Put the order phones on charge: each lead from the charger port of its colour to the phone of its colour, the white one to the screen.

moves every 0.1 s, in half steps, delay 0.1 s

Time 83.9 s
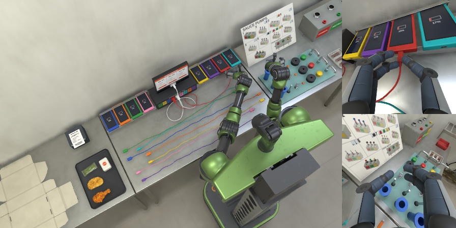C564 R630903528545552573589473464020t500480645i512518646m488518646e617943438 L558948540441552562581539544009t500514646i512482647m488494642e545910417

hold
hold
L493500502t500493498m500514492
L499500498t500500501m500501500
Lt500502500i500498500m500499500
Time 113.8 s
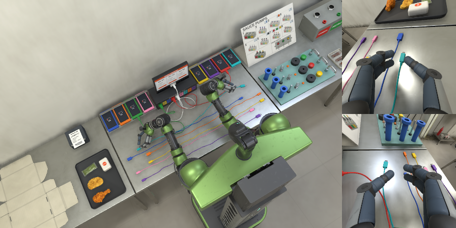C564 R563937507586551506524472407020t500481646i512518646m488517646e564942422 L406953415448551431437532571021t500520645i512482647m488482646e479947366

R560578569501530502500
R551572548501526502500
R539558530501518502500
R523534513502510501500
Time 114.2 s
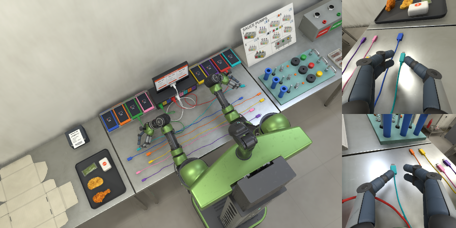C564 R573950518585552491507472404020t500481646i512518646m488517646e566938432 L406953415448551431437532571021t500520645i512482647m488482646e479947366

R510514503502504501500
R502502499
hold
hold
hold
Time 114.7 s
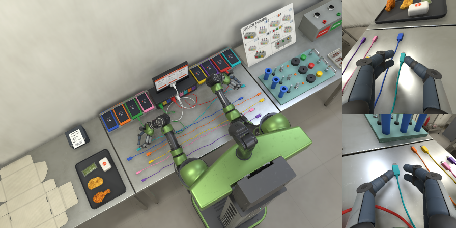C564 R575953519585552488504472404020t500481646i512518646m488517646e567938433 L406953415448551431437532571021t500520645i512482647m488482646e479947366

hold
L499500498
R499498498
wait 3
R511510499 L494510490500504500500
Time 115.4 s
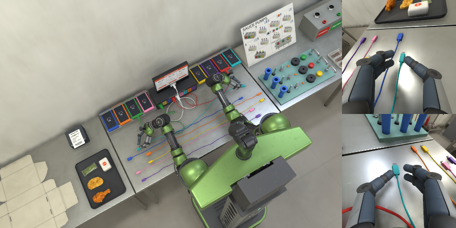C564 R574953519585552488504472404020t500481646i512518646m488517646e567938433 L406953415448551431437532571021t500520645i512482647m488482646e479947366

R521520500500498500500 L490522485500508500500
R521530500 L492530483
R513528497 L497530489502504501500
R505520497 L502520494
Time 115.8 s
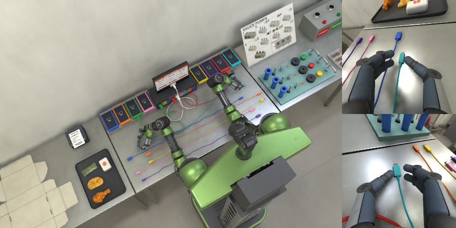C564 R577957519585552489504472404020t500481646i512518646m488517646e568939432 L405957413446551433440532573021t500520645i512482647m488482646e480948363

R501510498
hold
hold
Rt500499500 Lt500501500m500520493
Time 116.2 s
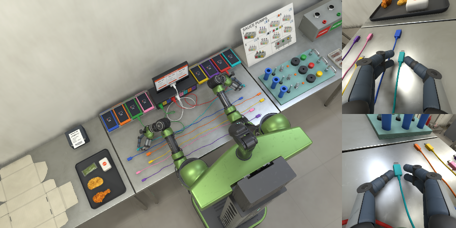C564 R578958519585552489505473404019t500482645i512518646m488517646e568939432 L405958413445551434440531574020t500519645i512482647m488482646e481949361

Lt500490500m500526487
Lt500481496
Lm500515489
Rt500498500 Lm500522484
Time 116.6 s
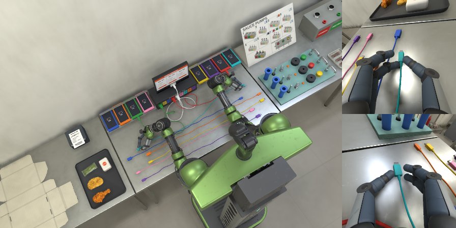C564 R578958519585552489505473404019t500482645i512518646m488517646e568939432 L405959413445551434440531574010t500515646i512482647m488495642e481949361

Lt500488496m500525482
Lm500526482
Rt500498501
hold
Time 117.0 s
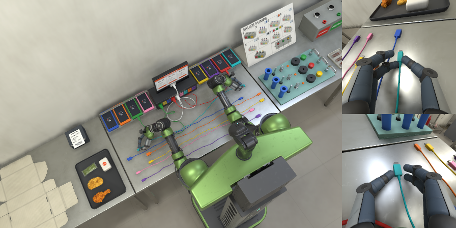C564 R578958519585552489505473404019t500482645i512518646m488517646e568939432 L405959413445551434440531574009t500514646i512482647m488494642e481949361

Rt500497501
Rt500497501
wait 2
Rt500500501m500480493
Rt500512499m500474487
Rt500520495
Rm500478485
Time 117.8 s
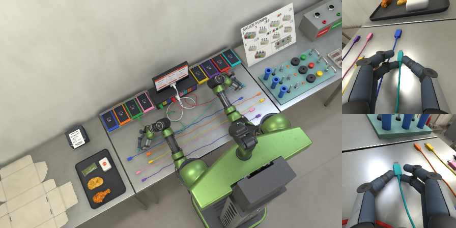C564 R577958519585552489505473404014t500482646i512518646m488508643e568939432 L405959413445551434440531574009t500514646i512482647m488494642e481949361

Rm500473482
Rt500514495m500471481
hold
hold
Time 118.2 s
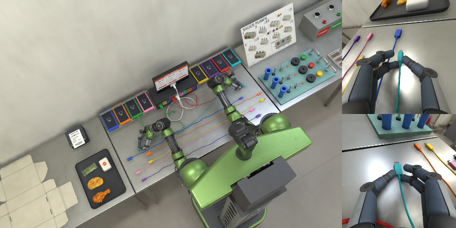C564 R577958519585552489505473404011t500486646i512518646m488510644e568939432 L405959413445551434440531574009t500514646i512482647m488494642e481949361

hold
R497478495500496500500 L502478501500502500500
R490456491500492500500 L510456503500506500500
R470434481500480500500 L526438511500518500500
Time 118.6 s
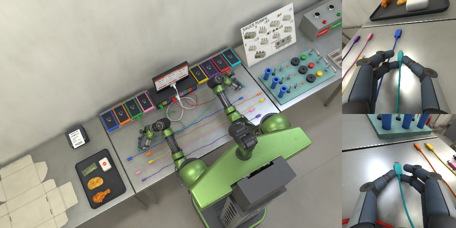C564 R577958519585552490505472404011t500485646i512518646m488510644e568939431 L405958413445551434440531574010t500514647i512482647m488494642e481949361

R453430468500468500500 L543434518498532499500
R441430458498460499500 L554434523498540501500
R438434455499456498500 L556434528498542501500
R438438455499456498500 L555436534498542499500
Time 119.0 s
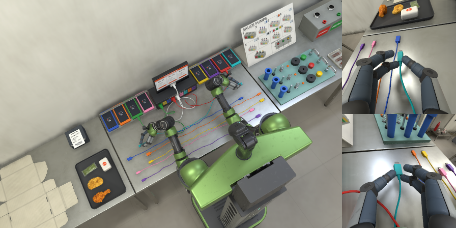C564 R570946515585552504521472406011t500485646i512518646m488510644e567942426 L411947416435551443453532582010t500515647i512482647m488494642e483949360

R438442455501456498500 L553438540498542499500
R438448455499456498500 L550442543498542499500
R438452455499456498500 L547446547498542499500
R437462459499456498500 L543454554498542499500
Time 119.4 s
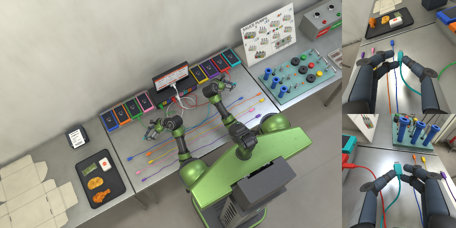C564 R559936508582551527546471416011t500485646i512518646m488510644e567945418 L420936423423550461476533591010t500515647i512482647m488494642e486950359

R434472461498456499500 L539462559498542499500
R433482466498456499500 L535472566498542501500
R432490468500456500500 L534478570498544501500
R431496470500456500500 L532480571500544500500
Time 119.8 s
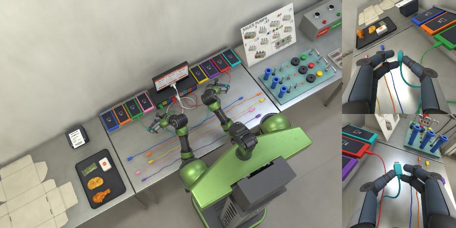C564 R547931502572551548567470432011t500485646i512518646m488510644e567947412 L427929434415550482500534594010t500515647i512482647m488494642e488949362

R431498472500454500500 L532480571500544500500
R431498472499454498500 L532482571500542500500
R432498475499456498500 L532484571498542499500
R431500472498456499500 L531484573498542499500
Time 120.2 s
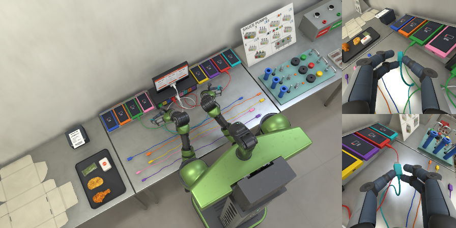C564 R534930498556550566583469453011t500485646i512518646m488510644e568949407 L433926448413550504524535590010t500515647i512482647m488494642e488948365

R430500474500456500500 L530482571498542499500
R430500474500454500500 L524484557498536499500
R432500475500454500500 L517488542500528500500
R432504477498454499500 L510494524
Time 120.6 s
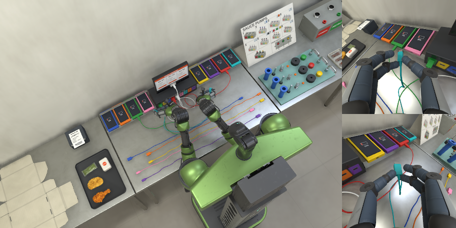C564 R521930494537550578592468477011t500485646i512518646m488510644e570950403 L438923461417550524546537581010t500515647i512482647m488494642e487946370

R429510480498456499500
R428518484499456498500
R425526487501456498500
R424532489500454500500
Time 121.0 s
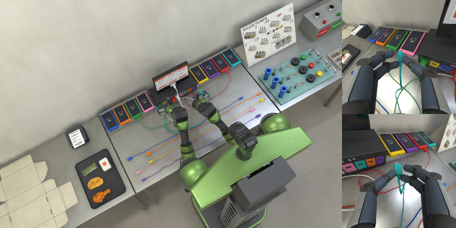C564 R507932491515551585594467503011t500485646i512518646m488510644e571950402 L439922464419550530551537578010t500515647i512482647m488494642e487946371

R424538495498456499500
R431546508498462499500
R440552522500472500500
R456552531
